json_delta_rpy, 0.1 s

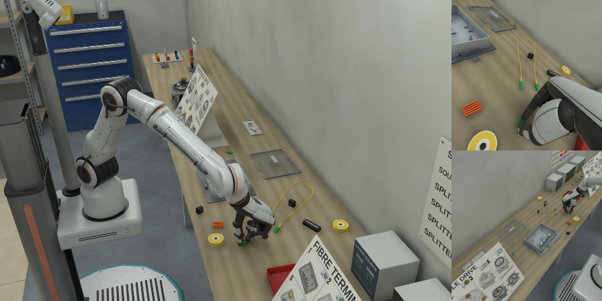R 496 -353 24, -22 5 -98, 94 26 -20, 0, tips 21 52 177, 23 81 179, 9 62 97, -14 57 86, -30 57 78. Base. Camera 189 -1406 952, 21 85 -48, 97 -25 -4

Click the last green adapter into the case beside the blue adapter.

{"arm": {"position": {"x": 0.3, "y": 0.1, "z": 3.5}}}
